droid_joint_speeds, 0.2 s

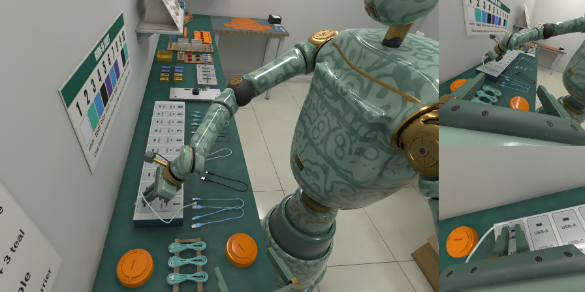R joints 71 -6 -92 50 50 -71 97, 636 31 95, 64 -4 -77, -5 -100 0, 14. L joints 3 52 4 94 157 -92 123, 409 312 227, 22 -95 -20, -97 -23 -1, 110. Torso joints 382. Base. Camera 532 495 717, -17 -73 -66, -99 15 9

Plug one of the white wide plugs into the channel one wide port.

[0.00, 0.00, 0.00, 0.00, 0.00, 0.00, 0.00, 1.00, 0.00, 0.00, 0.00, 0.00, 0.00, 0.00, 0.00, 0.00, 0.000, 0.000, 0.000, 0.00]
